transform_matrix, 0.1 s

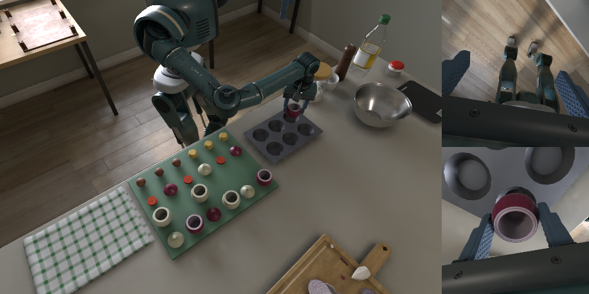R 525 -102 989, 0 0 -100, -97 -25 0, 56. L 381 164 1230, 0 0 -100, 0 -100 0, 110. Base. Camera 556 -894 1748, -23 54 -81, 92 39 0
right matrix: 0.247 -0.969 -0.003 0.525 -0.969 -0.247 -0.004 -0.102 0.003 0.004 -1.000 0.989; gripper: 0.056
left matrix: 1.000 0.000 0.000 0.381 0.000 -1.000 0.001 0.164 0.000 -0.001 -1.000 1.230; gripper: 0.110
base: 0.000 0.000 0.000

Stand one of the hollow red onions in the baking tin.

right matrix: 0.230 -0.973 -0.003 0.526 -0.973 -0.230 -0.004 -0.096 0.003 0.004 -1.000 0.978; gripper: 0.054
left matrix: 1.000 0.000 0.000 0.380 0.000 -1.000 0.001 0.163 0.000 -0.001 -1.000 1.230
